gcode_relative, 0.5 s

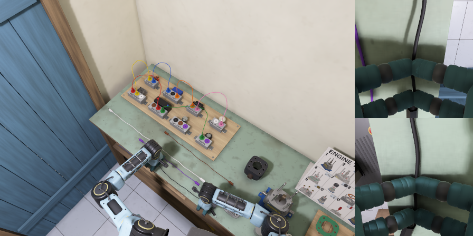R 356 67 -6, -2 -6 -100, 95 -31 0, 0, tips 19 -4 110, 19 7 110, -19 6 110, -19 -5 110. L 458 409 15, 2 7 -100, -96 28 0, 0, tips 19 4 109, 19 -7 110, -19 -5 110, -19 5 110. Base. Camera 6 34 1408, 47 23 -85, 39 -92 -3

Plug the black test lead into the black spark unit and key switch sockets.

T1 G91 G1 X9.1 Y5.3 Z51.1 A5.5 B-2.9 C1.2 S0.1
T1 M100 (thumb) 0.0 3.2 -7.3
T1 M100 (index) 0.0 -4.1 -10.3
T1 M100 (middle) 0.0 -4.5 -11.0
T1 M100 (ring) 0.0 4.4 -11.0
T2 G91 G1 X13.1 Y-8.2 Z48.5 A-2.9 B-3.1 C4.6 S0.0
